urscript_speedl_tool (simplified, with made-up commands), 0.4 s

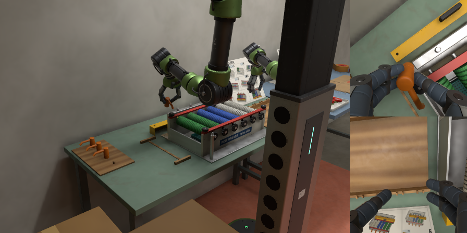R 456 555 1720, 0 100 0, -76 0 -65, 53, tips 0 -35 145, 12 35 147, -12 35 147. L -36 527 1466, -20 93 31, 98 21 1, 12, tips 0 14 144, 12 -15 146, -12 -16 146. Base. Camera 719, 0 39 92, 100 0 0

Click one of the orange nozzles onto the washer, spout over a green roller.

right: speedl(in_tool([0.000, 0.000, 0.000, 0.00, 0.00, 0.00]), a=5)
right: rq_move(147)
right: set_thumb([0.000, 0.000, 0.000])
right: set_index([0.000, 0.000, 0.000])
right: set_middle([0.000, 0.000, 0.000])
left: speedl(in_tool([0.082, 0.079, 0.017, -0.21, -0.58, -0.29]), a=5)
left: rq_move(255)
left: set_thumb([0.000, 0.000, 0.000])
left: set_index([0.000, 0.000, 0.000])
left: set_middle([0.000, 0.000, 0.000])
set_base([0.000, 0.000, 0.000])
